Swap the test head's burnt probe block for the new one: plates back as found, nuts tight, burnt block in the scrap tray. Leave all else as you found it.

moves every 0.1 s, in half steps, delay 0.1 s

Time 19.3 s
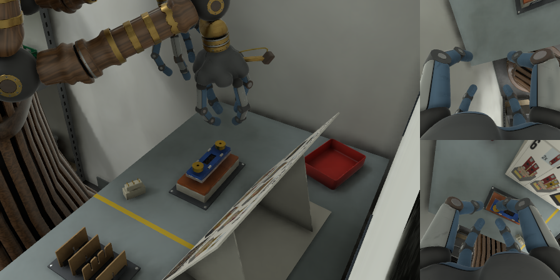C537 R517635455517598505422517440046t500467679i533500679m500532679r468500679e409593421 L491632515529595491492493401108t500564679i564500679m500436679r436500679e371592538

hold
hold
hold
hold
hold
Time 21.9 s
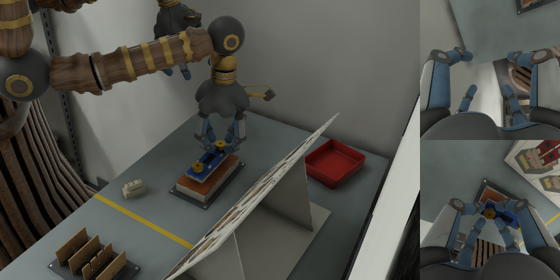C537 R514654451500600500425500434039t500471679i530500679m500529679r471500679e414594423 L491632515529595492492494400108t500564679i564500679m500436679r436500679e372592538

Rt500511500i488500500m500488500r512500500
Rt500504498i494500497m500494497r506500497
Rt500505496i493500495m500493495r507500495
Rt500507495i490500493m500490493r510500493
R498498500500490500500i491500495m500492495
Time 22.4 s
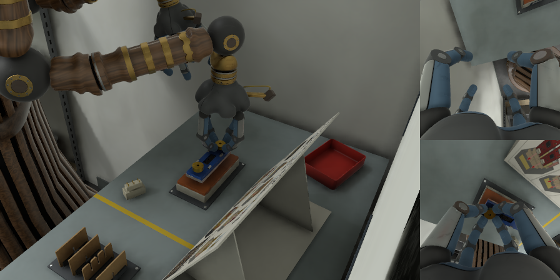C537 R514654451500600500425500434022t500478679i521500678m500520678r479500678e414594423 L492632515529595492492494400108t500564679i564500679m500436679r436500679e372592538

R498498502500476500500r509500495
R498498502500454498500
R498498502500426498500
R498498500500410500500
R498498500500406500500
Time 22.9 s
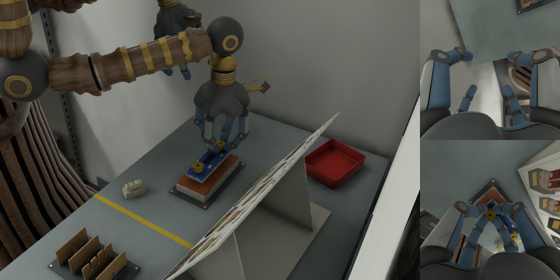C537 R514654451500600500460500408022t500479678i521501678m500520677r480500678e414594422 L491632515529595492492494400108t500564679i564500679m500436679r436500679e372592538

R498498502500406500500
R498498500500406500500
R498498500498404500500
R498498500498404500500i491498496r508499496
R498498500500406500500
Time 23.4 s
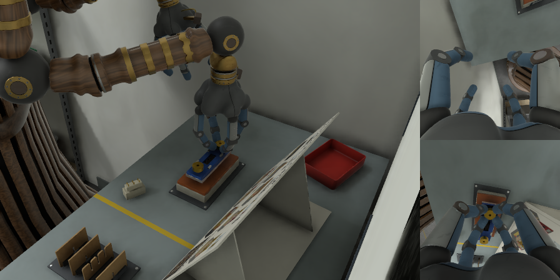C537 R514654451500600500548500412022t500479678i521501678m500521677r480501678e414594421 L491632515529595492492494400108t500564679i564500679m500436679r436500679e372592538

R498498500500406500500
R498498502500406500500
R498498500500406500500
R498498500500406500500
R498498502500406500500
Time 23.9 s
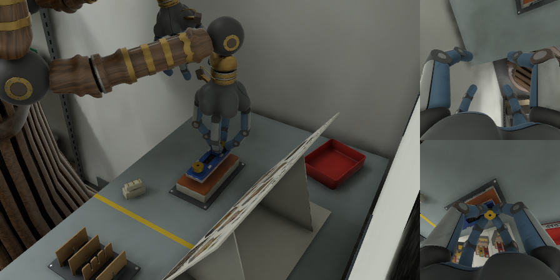C537 R514654451500600500598500483022t500479678i521500678m500521677r480501678e415594420 L491632515529595492492494400108t500564679i564500679m500436679r436500679e372592538

R498498502498404500500
R498498500498404500500
R498498500500406500500
R498498500500406500500
R498498500500406500500
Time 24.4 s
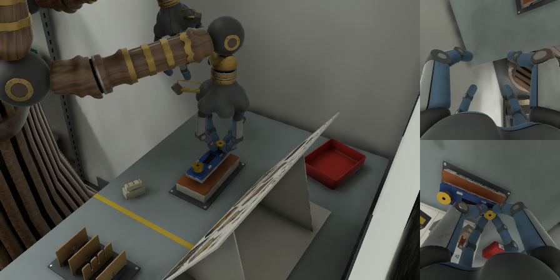C537 R514654451500600500574500567022t500479678i520500678m500520677r479500678e415594418 L491632515529595492492494400108t500564679i564500679m500436679r436500679e372592538

R498498500500406500500e507500488
R498498500500406500500
R498498500500404500500
R498498500500404500500
R498498500500406498500
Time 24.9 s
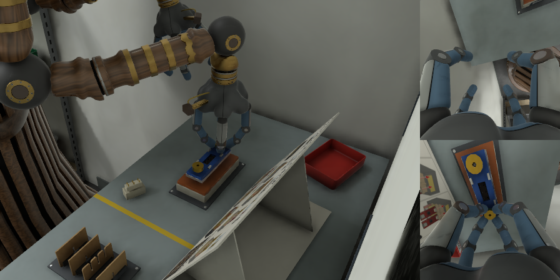C537 R514654451500600500493500600022t500479678i520500678m500520677r479500678e416594416 L491632515529595492492494400108t500564679i564500679m500436679r436500679e372592538

R498498500500406498500
R498498500498406500500
R498500500498406500500i492498495r509498495
R498498500500406500500
R498498500500406500500
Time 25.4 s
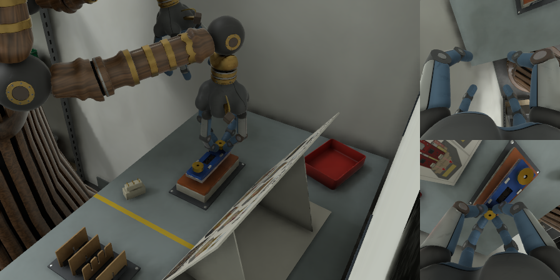C537 R514654451500600500413500549022t500479678i521500677m500520677r479500678e417594414 L491632515529595492492494400108t500564679i564500679m500436679r436500679e372592538

R498498500500404500500
R498498500500406500500
R498498500500434500500
R498498500500472500500
hold
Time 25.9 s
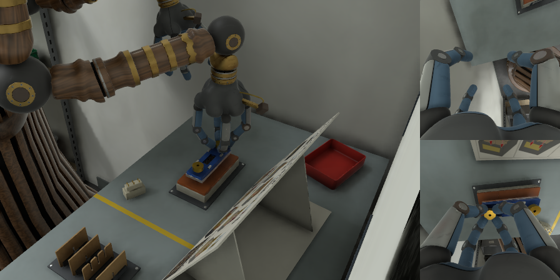C537 R514654451500600500401500486022t500479678i521500677m500520677r479500678e418593413 L491632515529595492492494400108t500564679i564500679m500436679r436500679e372592538

hold
R498496500500502500500t500504497i494498497m501495498r506499497
R498494500500504500500t500501499i499500499m500499499r501500499
R498494500500508498500t500499500i501500500m500501500r499500500
R498494500500516498500t500499500i501500500m500502500r499500500
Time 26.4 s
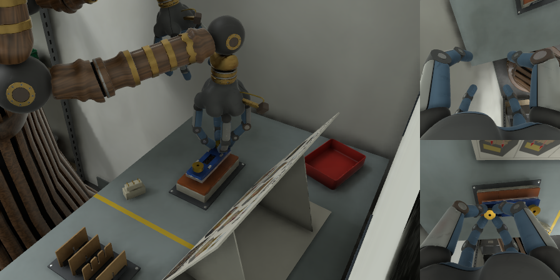C537 R514654451500600500401500487023t500478678i521500678m500521678r478500678e418593412 L492632515529595492492494400108t500564679i564500679m500436679r436500679e372592538

R498496500500546500500t500498500i502500500m500502500r498500500
R498498502500578500500t500498500i503500500m500502500r498500500
R498498500500594500500t500494500i506500500m500505500r495500500
R498498500500596500500i505500501m500505501r495500501
R498498500500596500500i504500501m500505501r495500501
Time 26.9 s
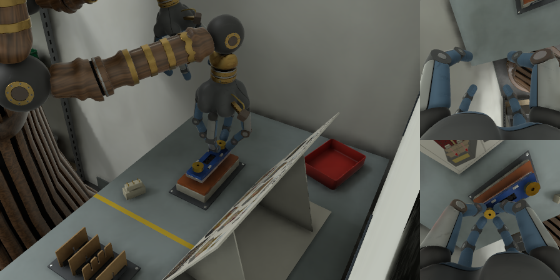C537 R514653451500600500411500547032t500473678i526500677m500525678r474500678e417594414 L491632515529595492492494400108t500564679i564500679m500436679r436500679e372592538

R498500502500596500500t500498501i503500501
R498498502500596500500
R498498500500596500500m500501500
R498498500500594500500
R498500500500594500500
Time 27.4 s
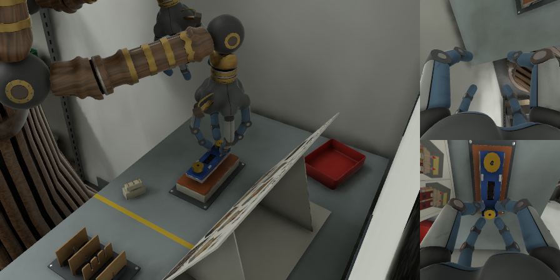C537 R514653451500600500483500599039t500470679i529500679m500529678r471500679e416594416 L491632515529595492492494400108t500564679i564500679m500436679r436500679e372592538

R498498500500596500500
R498498502500596500500
R500498500500596500500
R500500500500596500500
R498500500500596500500
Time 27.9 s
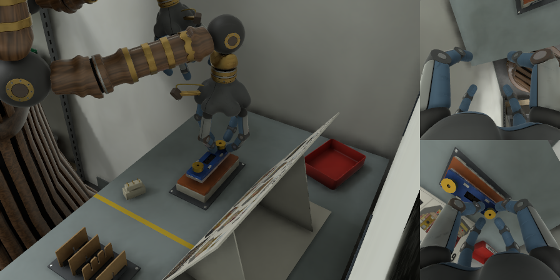C537 R514653451500600500574500567039t500470679i529500679m500529678r471500679e416594419 L491632515529595492492494400108t500564679i564500679m500436679r436500679e372592538

R498498500500594498500e500500498
R498498502500594498500
R496498502500596500500
R498498500500596500500
R498498500502596500500
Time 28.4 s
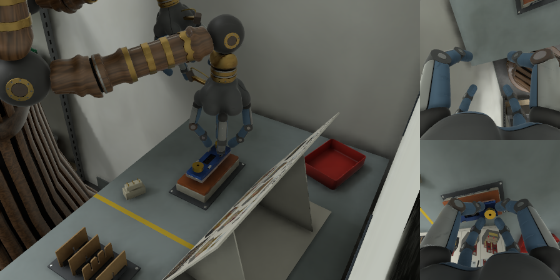C537 R514653451500600499598500482039t500470679i529500679m500529678r471500679e415594419 L491632515529595492492494400108t500564679i564500679m500436679r436500679e372592538

R498500500502596500500
R498500500500596500500
R498498500500594500500
R498498500500594498500
R498498500500596498500
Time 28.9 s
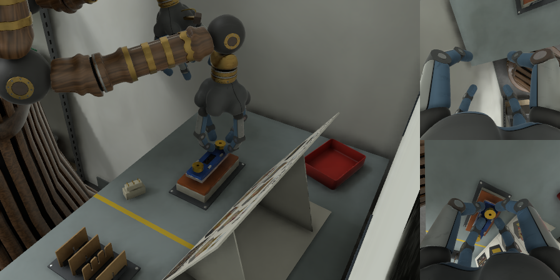C537 R514653451500600500546500411039t500470679i529500679m500529678r471500679e414594421 L492632515529595492492494400108t500564679i564500679m500436679r436500679e372592538

R498498500500596500500
R498498500500596500500
R498500500500596500500
R498500500500590500500
R498498500500578500500
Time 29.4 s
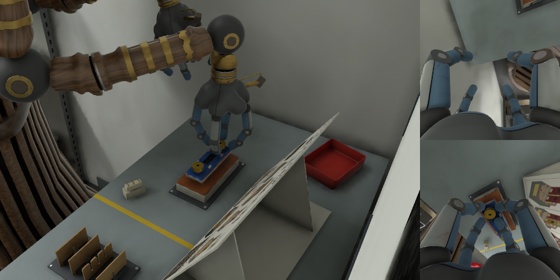C537 R514653451500600500466500406039t500470679i529500679m500529678r471500679e414594422 L491632515529595492492494400108t500564679i564500679m500436679r436500679e372592538

R498500500500564500500
R498502502500550500500
R498504500500534500500
R498502500
hold
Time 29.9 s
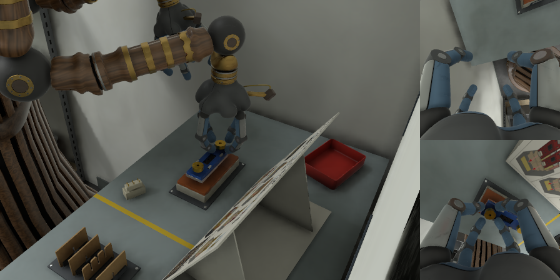C537 R514654451500600500426500433039t500470679i529500679m500529678r471500679e414594423 L491632515529595492492494400108t500564679i564500679m500436679r436500679e372592538

hold
Rt500503499i498500500m500499500r502500500
Rt500509499i493500500m500493500r508500500
Rt500512500i489500500m500489500r512500500
Rt500507500i492500500m500492500r508500500
Rt500502499i495500498m500496498r505500497
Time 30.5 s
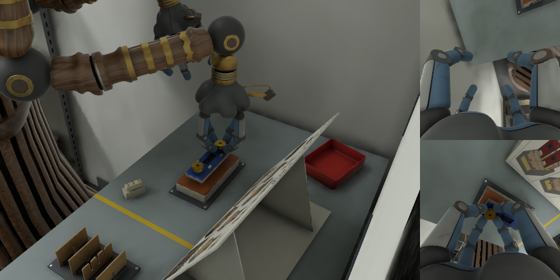C537 R514654451500600500426500432024t500479679i522500679m500522679r478500680e414594423 L491632515529595492492494400108t500564679i564500679m500436679r436500679e372592538

Rt500504496i493500495m500493495r508500494
Rt500506495i490500493m500490493r510500493
R498498500500486498500t500504498i494500497m500495497r506500497
R498496500500468498500i495500497m500496498
R498496500500444500500
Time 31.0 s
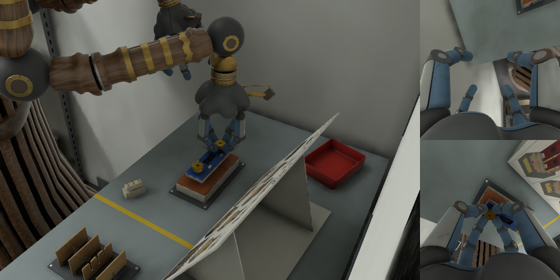C537 R514654451500600500432500427022t500479678i521500678m499521677r480500678e414594423 L492632515529595492492494400108t500564679i564500679m500436679r436500679e372592538

R498496500500420500500t500504498i494499497m501495498
R498496500500408500500t500505497i493499496m501494497r508500496
R498498500500406500500t500506496i492499496m501492496r509500495
R498496500500406500500
R498496500500404500500t500506497i492499496
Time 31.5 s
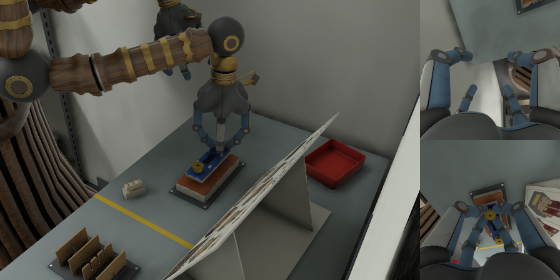C537 R514654451500600500504500400022t500480677i521500677m500521677r480499678e414594422 L492632515529595492492494400108t500564679i564500679m500436679r436500679e372592538

R498496500500404500500
R498496500500406500500r508501496
R498496500500406500500
R498496502500406500500
R498496500500406500500e505500488
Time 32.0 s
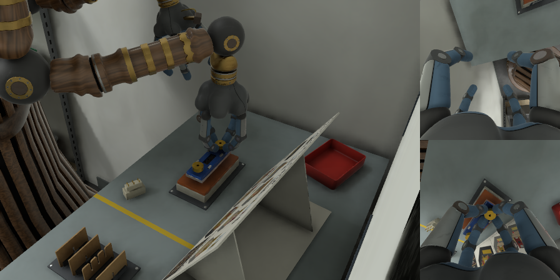C537 R514654451500600500581500441022t500480678i521500677m500521677r480500678e414594421 L491632515529595492492494400108t500564679i564500679m500436679r436500679e372592538

R498496500500406500500
R498496502500406500500
R498496502500406500500
R498496500500406500500
R498496502500406500500
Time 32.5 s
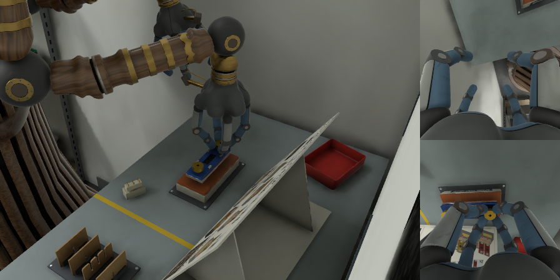C537 R514654451500600500596500527022t500480678i521500677m500521677r480500678e415594419 L492632515529595492492494400108t500564679i564500679m500436679r436500679e372592538

R498496502500406498500
R498496502500404498500
R498496500500404500500
R498496500498406500500
R498496502498406500500
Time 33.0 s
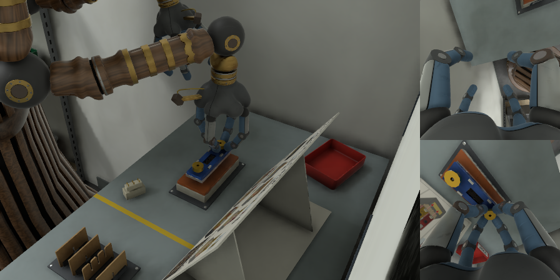C537 R514654451500600500530500595022t500480678i521500677m499521677r480500678e416594417 L491632515529595492492494400108t500564679i564500679m500436679r436500679e372592538

R498496502500406500500i492498496r508500496
R498496500500406500500
R496496500500406500500
R496496500500406500500
R498496500500406500500
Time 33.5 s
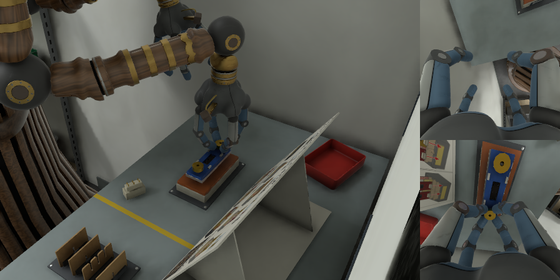C537 R514654451500600500444500583022t500480678i521500677m499521677r480499678e416594415 L492632515529595492492494400108t500564679i564500679m500436679r436500679e372592538

R498496500500406500500
R496496500500406500500e505498486
R498496500500404500500
R498496500500402500500
R498496500500416498500
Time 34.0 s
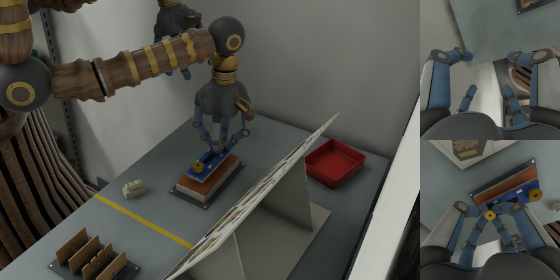C537 R514654451500600500401500516022t500480678i521500677m499521677r480499678e417593413 L492632515529595492492494400108t500564679i564500679m500436679r436500679e372592538

R498496500500452498500
hold
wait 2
R498496500500500500500
Rt500504498i495498498m501495498r506500498
R498494500500502500500t500501499i499500499m500499499r501500499
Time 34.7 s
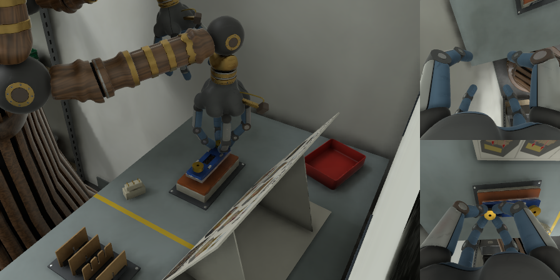C537 R514654451500600500401500485022t500479678i521500677m499521677r479499678e417593412 L491632515529595492492494400108t500564679i564500679m500436679r436500679e372592538

R498492500500504500500t500499500i501500500m500501500r499500500
R498494500500506500500t500499500i501500500m500501500r499500500
R498496500500520500500t500498500i502500500m500502500r498500500
R498498500500554500500t500497500i503500500m500502500
R498500502500584500500t500494500i506500500m500505500r494500499
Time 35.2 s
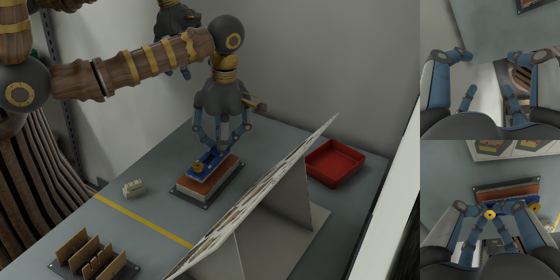C537 R514653451500600500400500499026t500477678i523499678m499523678r477500679e417593412 L491632515529595492492494400108t500564679i564500679m500436679r436500679e372592538

R498500502500594500500i505500501m500506501r494500500
R498498500500596500500t500496501i504501501
R496498500500596500500i503501501
R498498500500596500500
R498498500500596500500
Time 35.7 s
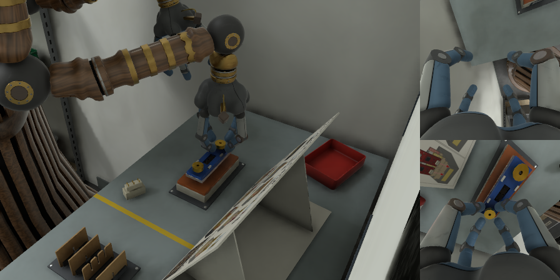C537 R514653451500600500437500578039t500471679i529500679m499529679r471500678e416594414 L491632515529595492492494400108t500564679i564500679m500436679r436500679e372592538

R498498502500596500500
R498500502500594500500
R498500500500594500500
R498498500500596500500
R498498500500596500500
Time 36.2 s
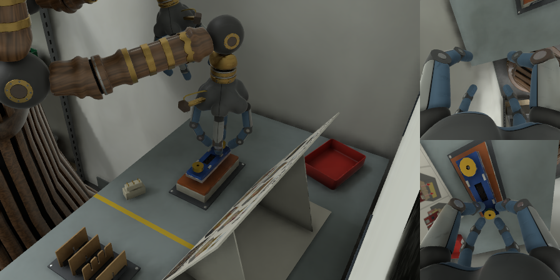C537 R514653451500600500532500595039t500471679i529500679m499529679r471500678e415594417 L491632515529595492492494400108t500564679i564500679m500436679r436500679e372592538

R498498500500596500500
R498498500500596500500
R500498500500596500500
R498498502500594500500m501501500
R498498502500594500500
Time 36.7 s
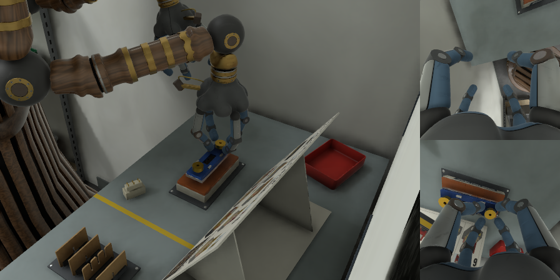C537 R514653451500600500591500541039t500471679i530500679m499529679r471500678e415594419 L491632515529595492492494400108t500564679i564500679m500436679r436500679e372592538

R498500500500596500500
R498500500502596500500
R498498500500596498500
R498498500500596498500
R498498500500596500500
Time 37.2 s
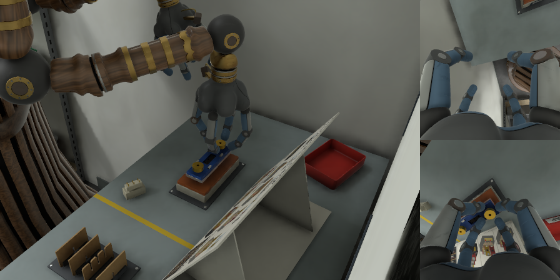C537 R514653451500600500588500453040t500471679i530500679m500530679r471500678e415594420 L491632515529595492492494400108t500564679i564500679m500436679r436500679e372592538

R498498500500594500500
R498500500500594500500e500500498
R496500500500596500500
R498498500500596500500
R498498498500596498500
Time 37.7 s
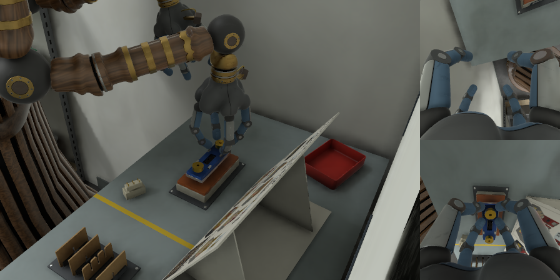C537 R514653451500600500507500400040t500471679i530500679m500530679r471500678e415594422 L491632515529595492492494400108t500564679i564500679m500436679r436500679e372592538

R498498500500596498500
R498498502500588500500
R498498502500576500500
R498502500500562500500
R498502498500546500500
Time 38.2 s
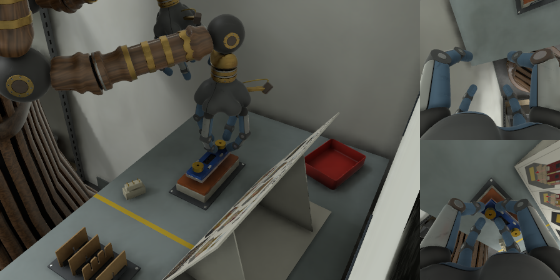C537 R514653451500600500435500424040t500471679i530500679m500530679r471500678e414594423 L491632515529595492492494400108t500564679i564500679m500436679r436500679e372592538

R498502500500528498500
R498500502500512498500
R498500502500502500500
R498498500
Rt500501500
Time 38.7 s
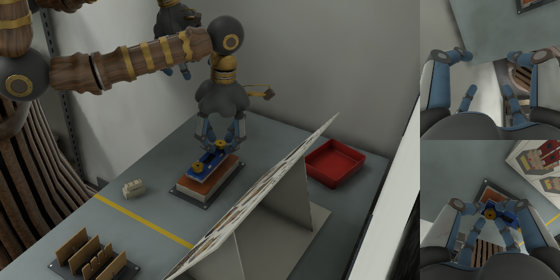C537 R514654451500600500426500433040t500471679i530500679m500530679r471500678e414594423 L491632515529595492492494400108t500564679i564500679m500436679r436500679e372592538

Rt500507500i494500500m500494500r505500500
Rt500512500i489500500m500489500r511500500
Ri488500500m500488500r511500500
Rt500503500i494500500m500495500r505500500
Rt500503498i497500498m500498499
Rt500507496i493499495m500494496r506500496
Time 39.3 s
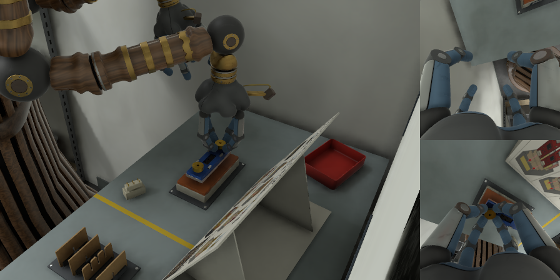C537 R514653451500600500426500432024t500478680i522500680m500522680r478500680e414594423 L491632515529595492492494400108t500564679i564500679m500436679r436500679e372592538

Rt500510495i488499493m500489494r510500494
Rt500511494i487500493m500488493r512500493
R498498500500490500500t500510495r511500494
R498498500500476500500
R498498500500452500500i488499494
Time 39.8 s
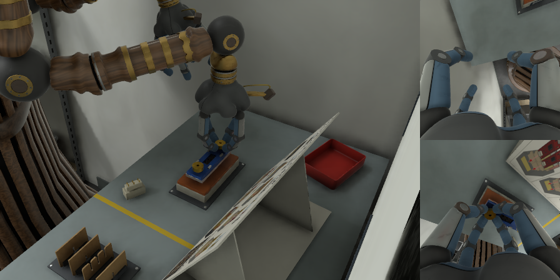C537 R514654451500600500430500428021t500480679i521501679m500521678r480499678e414594423 L492632515529595492492494400108t500564679i564500679m500436679r436500679e372592538

R498498500500424500500
R498498500500410500500
R498498500500406500500
R498498500500406500500
R498498500500406500500i488497494m502489494
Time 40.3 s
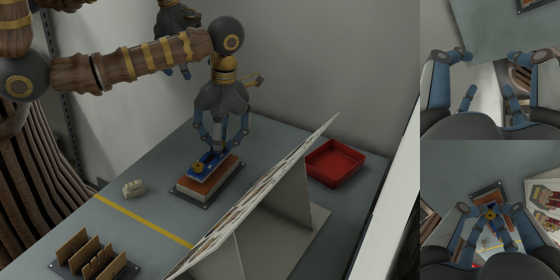C537 R514654451500600500489500401021t500480679i521501678m499521678r480499678e414594422 L491632515529595492492494400108t500564679i564500679m500436679r436500679e372592538

R498498500500406500500
R498498500500406500500
R498498500500404500500
R498498500500404500500
R498498500500406500500
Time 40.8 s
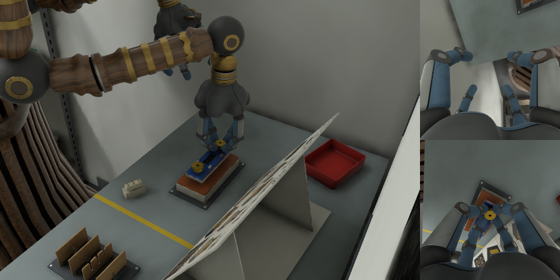C537 R514654451500600500572500430021t500480679i521501678m500521678r479499678e414594421 L491632515529595492492494400108t500564679i564500679m500436679r436500679e372592538

R498498500498406500500
R498498500500406500500i488497494m503488494r511502494
R498498500500406500500
R498498500500406500500
R498498502500406500500
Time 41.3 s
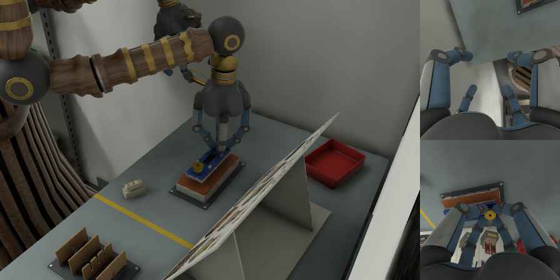C537 R514654451500600500599500513021t500480679i521501678m500521678r480500678e415594419 L491632515529595492492494400108t500564679i564500679m500436679r436500679e372592538

R498498502500406500500e505500488
R498498502500406500500
R498498502500406500500
R498498502500406498500
R498498502500404498500
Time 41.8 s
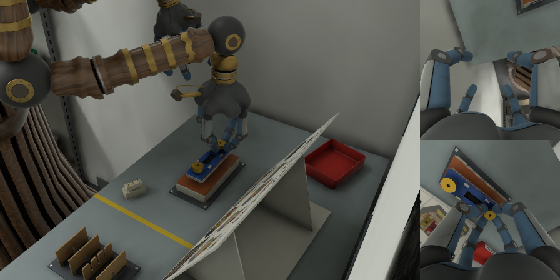C537 R514654451500600500552500585021t500480679i521500678m500521678r479500678e416594417 L492632515529595492492494400108t500564679i564500679m500436679r436500679e372592538

R498498502500404500500
R498498500500406500500
R498498502500406500500
R496498502500406500500
R496498500500406500500
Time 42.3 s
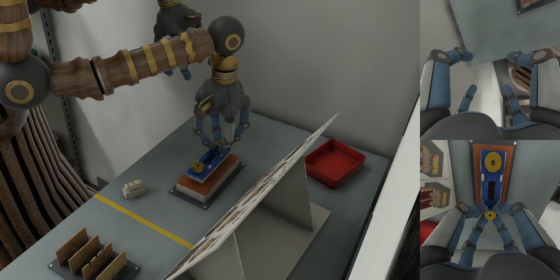C537 R514654451500600500457500590021t500480679i521500678m500521678r480500678e417594415 L492632515529595492492494400108t500564679i564500679m500436679r436500679e372592538

R496498500500406500500m502489495r511500495
R496498500500406500500
R496498500500406500500
R496498500500404500500
R498498500500406500500
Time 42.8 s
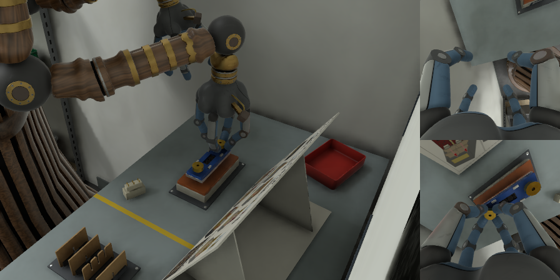C537 R514654451500600500405500531021t500480679i521500678m500521678r479499678e417593414 L492632515529595492492494400108t500564679i564500679m500436679r436500679e372592538

R498498500500438500500
hold
hold
hold
R496496500t500505497i494499497m501494497r506500497
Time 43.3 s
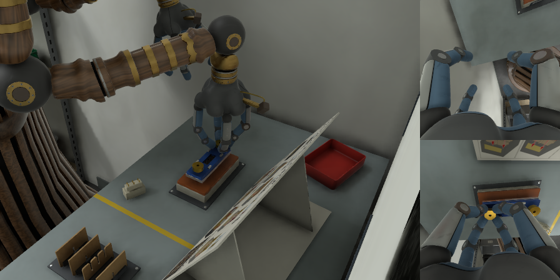C537 R514654451500600500401500485021t500480679i521500679m500521679r479499678e418593413 L491632515529595492492494400108t500564679i564500679m500436679r436500679e372592538

R496496500500502498500t500501500i499500500m500499500r501500500
R498496500500506500500t500499500i501500500m500501500r499500500
R498496500500516500500t500499500i501500500m500502500r499500500
R498498500500548500500t500498499i502500499m500502499r498500499
R498498500500578500500t500498499i502500499m500503499r498500499
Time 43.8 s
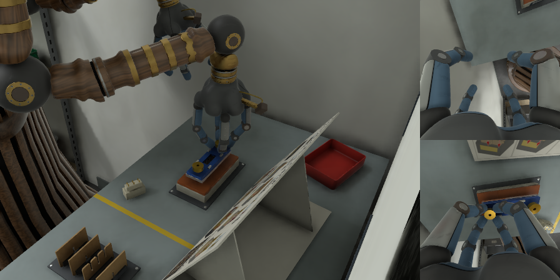C537 R514653451500600500400500496026t500477680i523500679m500523679r477500679e417593413 L491632515529595492492494400108t500564679i564500679m500436679r436500679e372592538

R498498500500592500500t500492499i508500499m500507500r492500499
R498498502500596500500i507500500r492500500
R498498500500596500500t500495500i505500501r495500501
R498498500500596500500t500499500
R498500502500596500500t500501500
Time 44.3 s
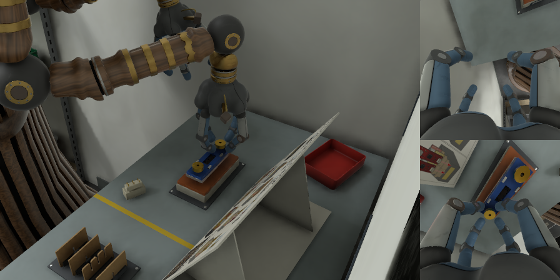C537 R514653451500600500434500575041t500469679i530500679m500529679r470499679e416594415 L491632515529595492492494400108t500564679i564500679m500436679r436500679e372592538

R498500502500596500500e504500502
R498498500500596500500
R498498500500596500500
R500498500500596500500
R498498502500594500500
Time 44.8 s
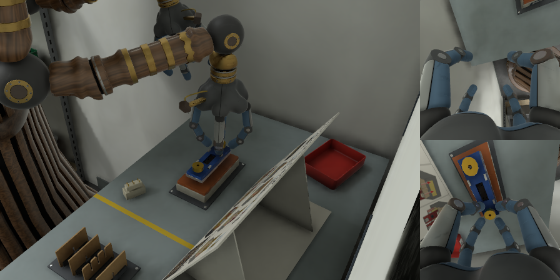C537 R514653451500600500528500596040t500470679i530500679m500530679r470499679e416594417 L491632515529595492492494400108t500564679i564500679m500436679r436500679e372592538

R498498500500594500500
R498498500500596500500
R498500500500596500500
R498500500500596500500
R498498500500596500500
